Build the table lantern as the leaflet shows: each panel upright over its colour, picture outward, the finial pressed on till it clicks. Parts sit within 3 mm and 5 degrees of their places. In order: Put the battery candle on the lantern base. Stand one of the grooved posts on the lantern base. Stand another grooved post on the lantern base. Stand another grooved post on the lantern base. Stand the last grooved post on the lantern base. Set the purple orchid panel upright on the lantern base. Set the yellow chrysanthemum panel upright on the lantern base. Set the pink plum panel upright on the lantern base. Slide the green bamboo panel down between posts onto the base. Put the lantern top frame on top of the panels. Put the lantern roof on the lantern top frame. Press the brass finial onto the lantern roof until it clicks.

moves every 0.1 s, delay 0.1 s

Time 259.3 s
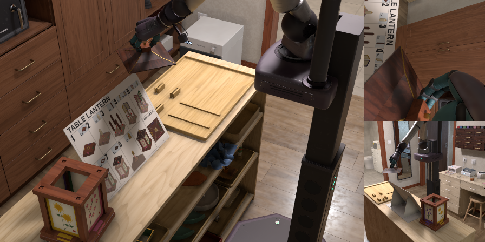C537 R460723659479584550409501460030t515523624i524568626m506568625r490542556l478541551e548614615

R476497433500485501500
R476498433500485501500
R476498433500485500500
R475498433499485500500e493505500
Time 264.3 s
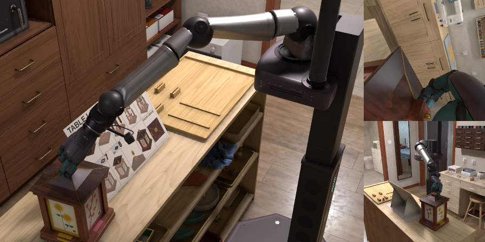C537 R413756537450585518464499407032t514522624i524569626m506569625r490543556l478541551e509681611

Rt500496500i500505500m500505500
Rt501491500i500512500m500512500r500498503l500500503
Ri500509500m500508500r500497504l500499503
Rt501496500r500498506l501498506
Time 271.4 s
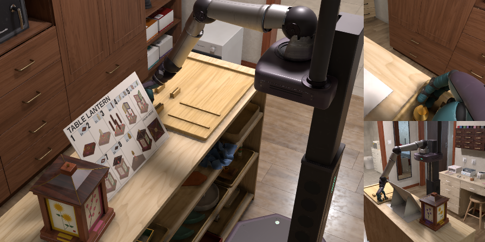C537 R453816696490590458403500522030t515524624i524569626m506569625r490540566l478539560e519696683

Rt500504500i500494500m500495500
Rt500503500i500494500m500495500
Rt500503500i500494500m500495500
Rt500504500i500494499m500495500
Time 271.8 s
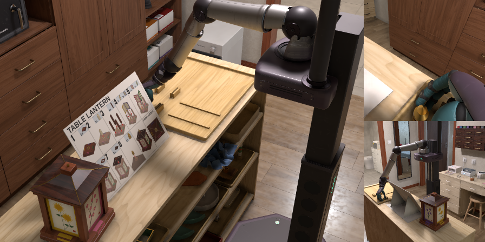C537 R453816696490590457403500522021t515527624i524563626m506564625r490540566l478539560e519696683

Rt500499500i500499499m500495500
Rt500501500i500498500m501500500
Rt501512497i499494498m500497498r500500498l500500499
Rt502523493i498489497m500493496r500500497l501500497
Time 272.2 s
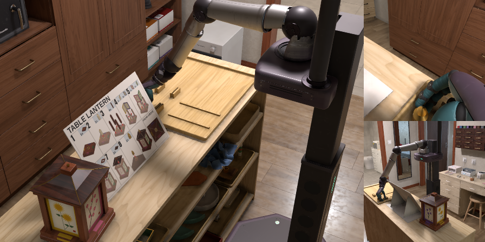C537 R453816696490590458403500522019t515527624i524560626m507561625r490540566l478539560e519696683

Rt502528490i497486495m499488495r500500497
R501495500m499489495r500500497l501501497
R501487500i497485495m499488495r500500497
R501477500r500500497l500500498
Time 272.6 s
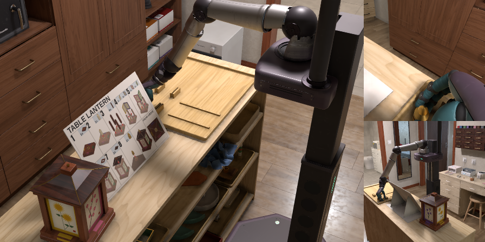C537 R453815696490590458403500522016t515530624i523560626m506561625r490540562l479540556e519696683

R501470500i498485494r500500497l500500498
R502472500
R502481500t503526490r500501497l500501498
hold
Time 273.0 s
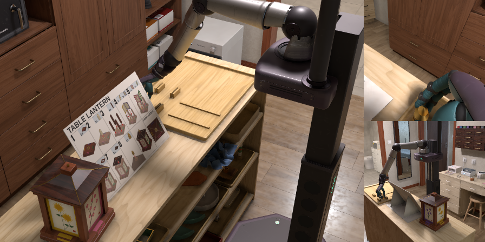C537 R454807696490590458403500522015t515530624i524559626m506561625r490540559l479540554e519686683

hold
Rt504526490r499501498l500501498
hold
R501497500
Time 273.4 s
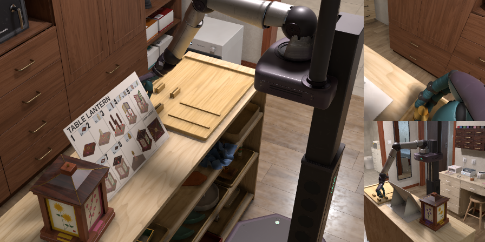C537 R454806696490590458403500522015t515530624i524560626m506561625r490541557l478541552e519686682

R501487500r500502499
R501473500
R501456500
R501443500
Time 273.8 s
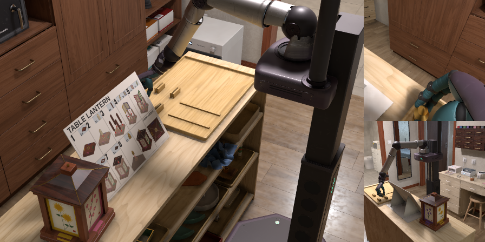C537 R453801696490590458403500522015t515530624i524560626m506561625r490543556l478542551e518683682

R502435500
R502430500e509442489
R501427499
R501426497501500500500
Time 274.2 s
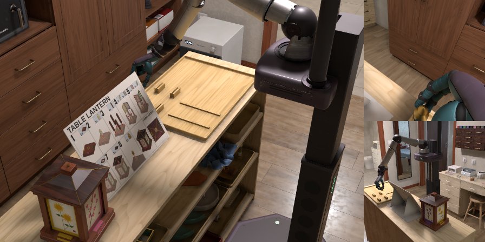C537 R453778696490590458403499523015t515530624i524560626m506561625r490543555l478542551e521660678

R500427491502501501500
R498429484504501502500
R495433473506502503500
R492439463508503504500
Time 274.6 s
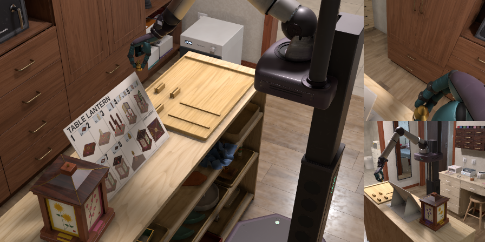C537 R452755692487592462403497524015t515530624i524560626m506561625r490543556l478542551e526641669

R489448451508504505500
R487459442508505505500
R486471435507505505500
R486481431506505505500
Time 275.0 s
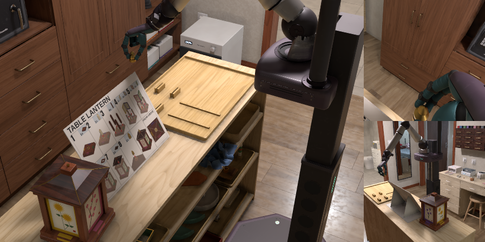C537 R448741678481593470404490528015t515530624i524560626m506561625r490543555l478542551e531630659

R485489429505505505500
R485495429504505504500e493497433
R484497429503506504500e492504426
R484499429502506504500e495508424
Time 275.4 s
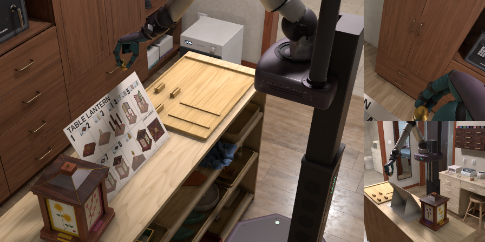C537 R442738653474594477407483533015t515530624i524560626m506561625r490543555l478542551e531625636

R483498429501506504500e499512427
R484499430499505503500e502514430
R483499430498505502500e505516435
R483498430497505501500
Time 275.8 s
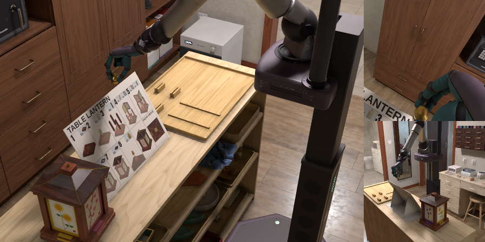C537 R436738630470593479410480538015t515530624i524560626m506561625r490543555l478542551e531629614

R483499429497504500500
R483498429496504499500
R483499430495503498500
R482498430495503498500
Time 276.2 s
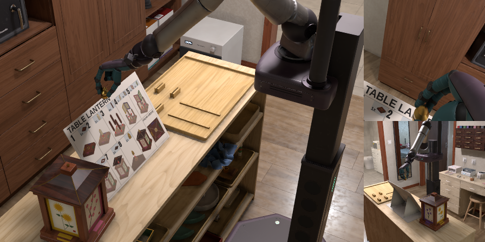C537 R431738609470592477412482543015t515530624i524560626m506561625r490543556l478542551e533633601

R482498431494502497500
R482498430494502496500
R482499431493501494500
R482499431493500493500
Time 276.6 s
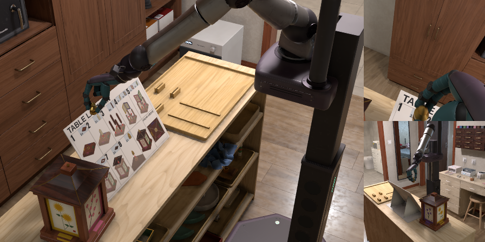C537 R425738587473592472412488546015t515530624i524560626m506561625r490543555l478542551e535639591

R482499431493499492500
R482499432493498492500
R482499432494498493500
R482500432495498494500
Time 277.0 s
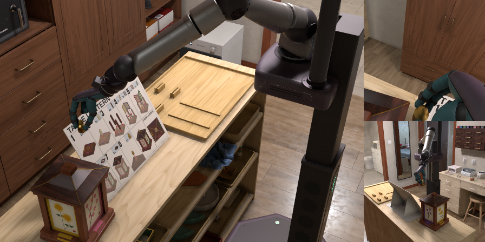C537 R419738563482592464411500546015t515530624i524560626m506561625r490543556l478542551e531647589

R484503437497498496500
R486506444498499497500
R491512461
R496515476
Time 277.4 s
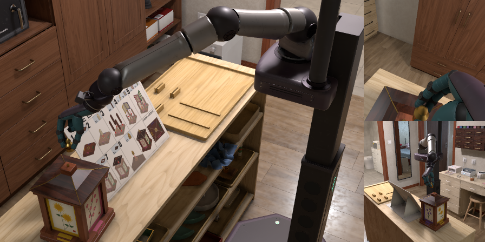C537 R414740543487591461410506544015t515530624i524560626m506561625r490543556l478542551e525662586

R499513490
hold
hold
hold
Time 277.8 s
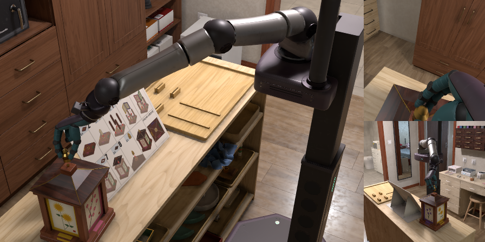C537 R413744539488591461411507544015t515530624i524560626m506561625r490543556l478542551e523671585

Rt505526490i497485494m499488494
hold
hold
hold
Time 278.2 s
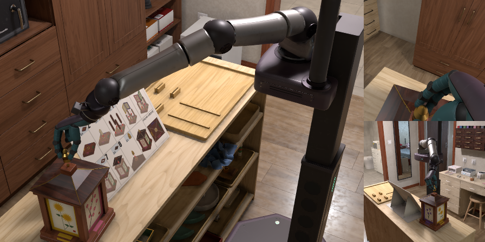C537 R412744538487591461410507544015t517530624i525560626m505560624r490543555l478542551e523671585

R504498502
hold
hold
Rt502526490i496484494m501489495
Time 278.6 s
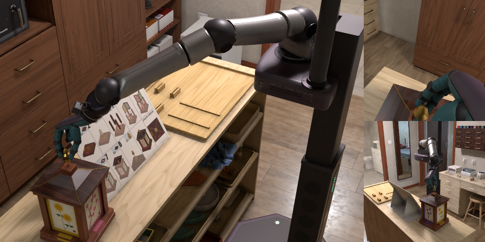C537 R413744539487591461410507544015t517530624i525560626m505560624r490543556l478542551e523670585

hold
hold
R502498501502500502500
R503498501504500505500
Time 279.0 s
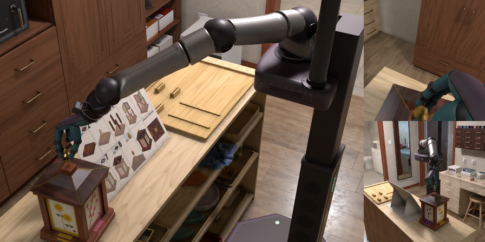C537 R413744539487591461410506544015t517530624i524560626m507560624r490543555l478542551e524670585

R503498500505500506500
R503498499505500506500
hold
R502499501
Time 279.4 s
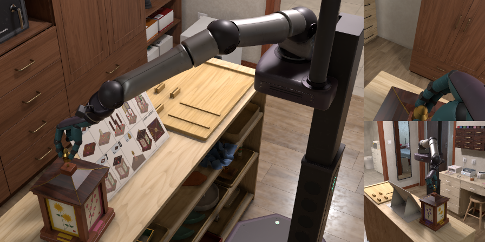C537 R413744539482592466410498544015t517530624i524560626m507560624r490543556l478542551e526670582

R502499501501500501500
hold
hold
hold
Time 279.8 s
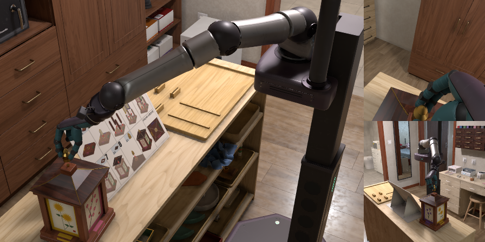C537 R413744539481592467410497544015t517530624i524560626m507560624r490543556l478542551e526670581

R503500501
R503502501t501526490m499489495
R502504501500500501500
R502505501
R502506501
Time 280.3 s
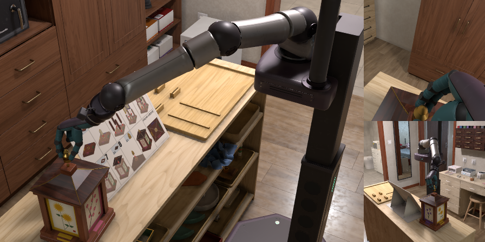C537 R413745539481592467410497544015t516530624i523560626m506560625r490543555l478542551e527671581

R502506501
R502506501
R502506501
R502506501
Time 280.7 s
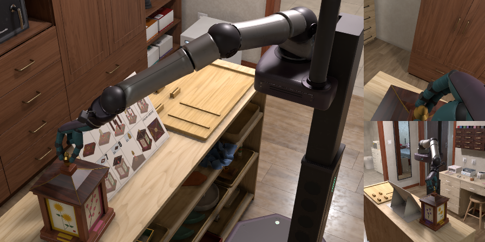C537 R413747539480592467410497544015t516530624i523560626m506560625r490543556l478542551e526673581

R502506501
R502506501t500521493i498486495m500492497
R502506501t500518495i498488496m500493498
R502506501i498488496m500493497
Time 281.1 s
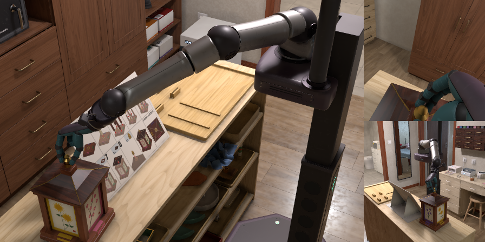C537 R413749539480592467410497544016t516530624i524560626m506560625r490543556l478542551e526674581

R503506501t500519494
R503509501t501522492i498487495m500491496
R503511501t501525491i497485495m499490496
R502513501t501526490i497484494m499489495
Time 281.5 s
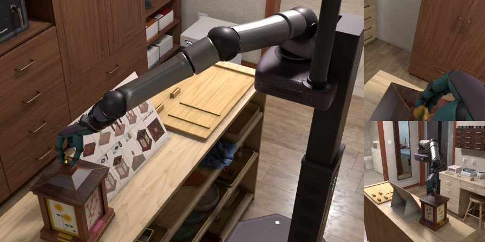C537 R413750539480592466410496544015t516530624i525560626m507560624r490543555l478542551e526675581

R502515501
R501499501500500500500m500489496
R502498501t502526491i496486495m500489496
R502498501
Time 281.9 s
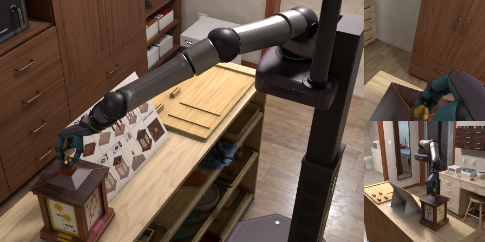C537 R413750539479592466410496544015t516530624i525560626m506560624r490543555l478542551e526675581

hold
hold
hold
R503500501500500499500t501517495i499490497m500492497
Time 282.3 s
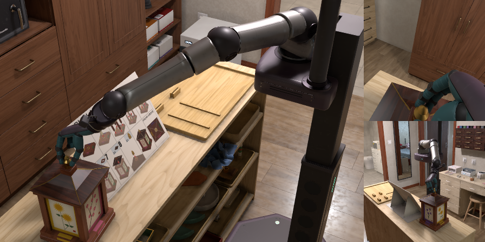C537 R413750539479592466410496544015t515530624i524560626m506560625r490543555l478542551e526675580

Rt500504499i500497499m500498499
R503499501t500498500i500501500m500501500
Rt500497500i499504500m500504500
R502499501t500494500i500508500m500507500r500499501l500500501
Rt499488500i500515499m500514500r500498504l500498504
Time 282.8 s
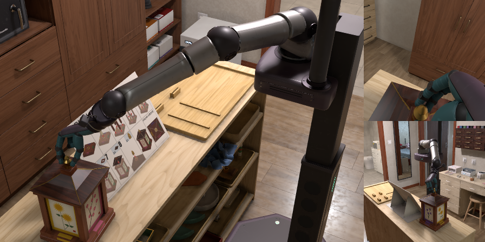C537 R413750539480592467410497544020t516528624i524563626m506562625r490543555l478542551e526674581

Rt499492500i499511499m500511500l500499503
Rt500496500i499505499m500506500r500498506l501498505
Rr500500504l500500503
Rt500501500r500500504l500500503
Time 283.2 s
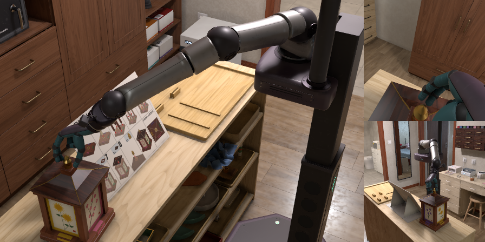C537 R413750539480592467410497544042t515518624i523575625m506575625r490540561l478540556e526674581

Rr500500502l500500502
Rr500500502
Rr500500502l501500501
Rl501500501
Rr500499501
Rl500499501
R503496501
R504490503
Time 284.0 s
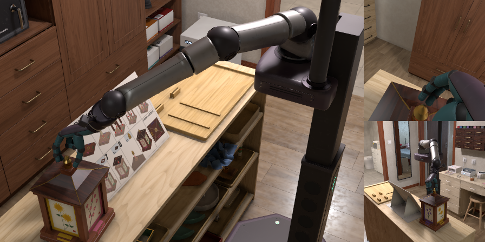C537 R413750539480592467410497544041t515519624i523575625m506575625r490540566l479539559e526674581

R505482504
R505473506
R506464508
R507456510
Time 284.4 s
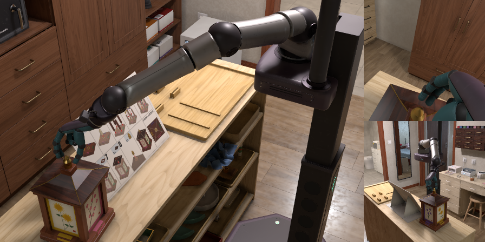C537 R414746540480592467410497544041t515519624i523575625m506575625r490540566l478539560e527670580

R509450511
R509449511
R509451511
R508457510
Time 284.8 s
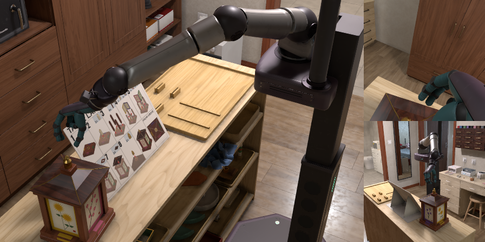C537 R416729543480592466410496544041t515519624i523575625m506575625r490540566l478539560e531655583

R507466508
R505478505
hold
hold
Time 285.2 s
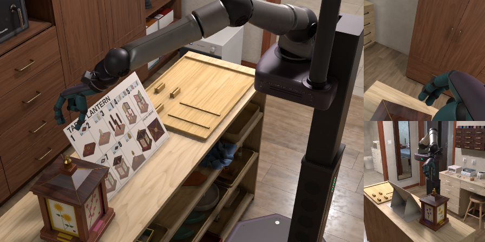C537 R417720546480592466410497544041t515519624i523575625m506575625r490540566l478539560e533649584

hold
hold
hold
hold
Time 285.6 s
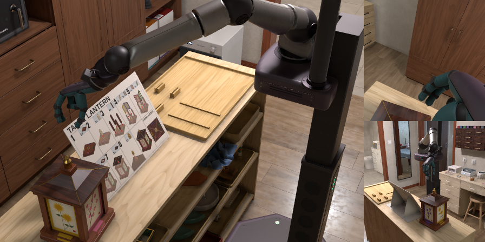C537 R417719546480592466410497544041t515519624i523575625m506575625r490540566l478539560e533648584

hold
hold
hold
hold
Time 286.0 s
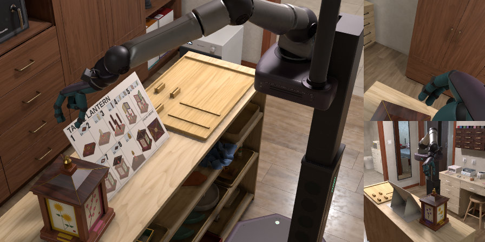C537 R417719546480592466410497544041t515519624i523575625m506575625r490540566l478539560e533648584

done
